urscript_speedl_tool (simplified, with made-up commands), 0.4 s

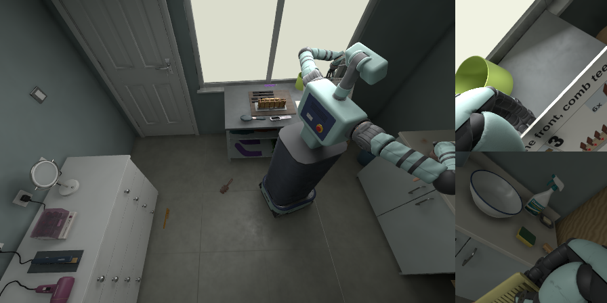R 1075 919 474, 1 100 2, 93 0 -36, 0, tips 12 34 104, 18 44 106, 4 46 105. L 804 988 1367, 1 87 -49, 2 -49 -87, 30, tips 12 -18 105, 17 -60 105, 3 -61 105. Base. Camera 1996, -3 82 57, 100 4 0

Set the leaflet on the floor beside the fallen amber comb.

right: speedl(in_tool([0.000, 0.000, 0.000, 0.00, 0.00, 0.00]), a=5)
right: rq_move(255)
right: set_thumb([0.000, 0.000, 0.000])
right: set_index([0.000, 0.000, 0.000])
right: set_middle([0.000, 0.000, 0.000])
left: speedl(in_tool([0.000, 0.000, 0.000, 0.00, 0.00, 0.00]), a=5)
left: rq_move(204)
left: set_thumb([0.000, -0.022, 0.000])
left: set_index([0.000, 0.014, 0.000])
left: set_middle([0.000, 0.016, 0.000])
set_base([0.000, 0.000, 0.000])
